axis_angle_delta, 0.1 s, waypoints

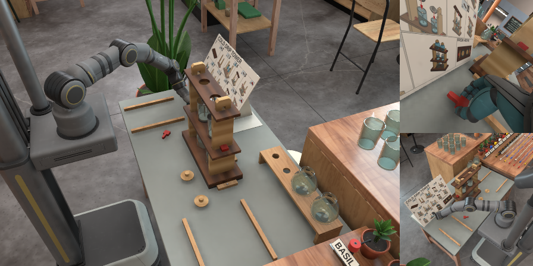R 545 179 23, 15 2 -99, 13 -99 0, 20, tips 12 23 104, 19 56 105, 3 57 105. Base. Camera 173 -1024 1011, 24 70 -67, 94 -34 -3

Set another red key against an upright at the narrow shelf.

position: 0.9 -0.4 6.4; rotation: -0.02 -0.01 1.00 5.2; gripper: 0.6; thumb: 0.2 2.2 -0.8; index: -0.1 -1.6 -0.5; middle: 0.0 -0.8 -0.3
base: 0.0 0.1 0.0
